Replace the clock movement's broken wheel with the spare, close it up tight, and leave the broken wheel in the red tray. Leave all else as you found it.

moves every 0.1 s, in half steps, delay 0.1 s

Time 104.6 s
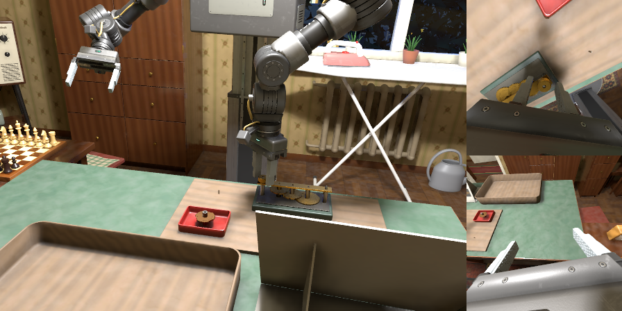C525 R398571518493560420401487499110e377551629 L523615466500600500445500584044e569507470

L500478500500500500540
L503460499497496503540
L507458498486486512537
L513466498475474519500
L515468499469468526500
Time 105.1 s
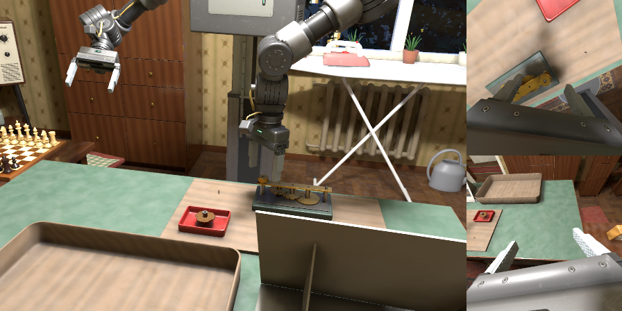C525 R397571518493560420401487499110e377551629 L523609466497600496442501581087e574503469

L516466497466466527500
L516466497466466527500
L513468498465466529500
L513468498465466529500
L515468499468466527500e523506506
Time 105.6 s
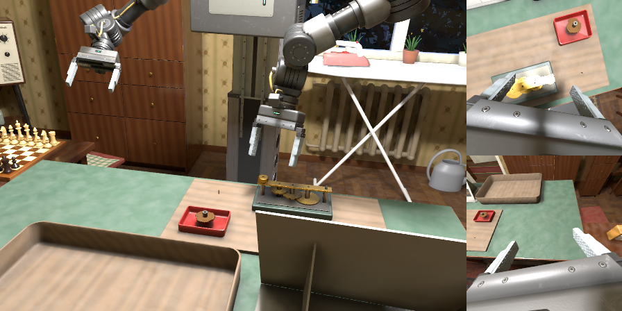C525 R398571518493560420401487499110e377551629 L527599465480591464420506559110e591503471

L514470496469470526500
L511476497474474521500
L507488498483484513500
L503496499492492506500
hold
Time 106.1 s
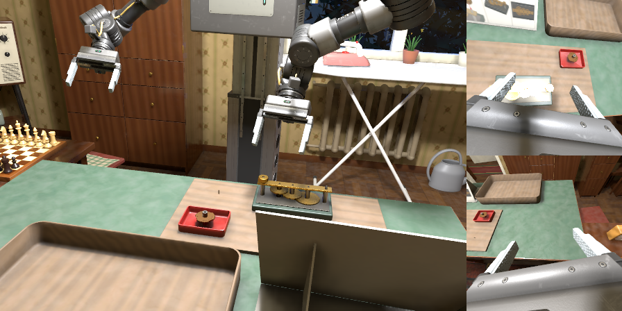C525 R398571518493560420401487499110e377551629 L530592465475575439407500538110e593506472

hold
hold
hold
L501504498
L501506496
hold
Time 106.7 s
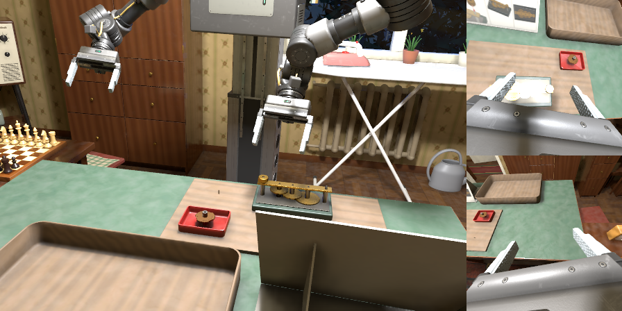C525 R398571518493560420401487499110e377551629 L530592465476575438407500536110e592507472

hold
hold
hold
hold
hold
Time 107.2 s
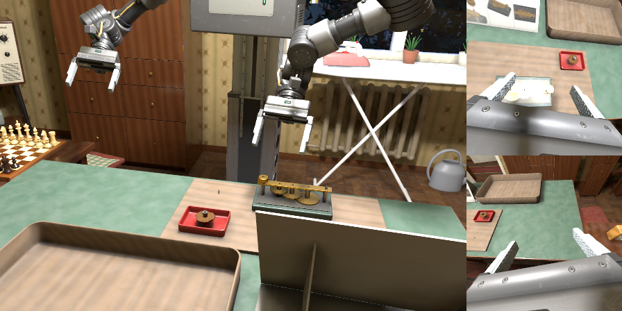C525 R398571518493560420401487499110e377551629 L530592465476575438407500536110e593507472

hold
hold
hold
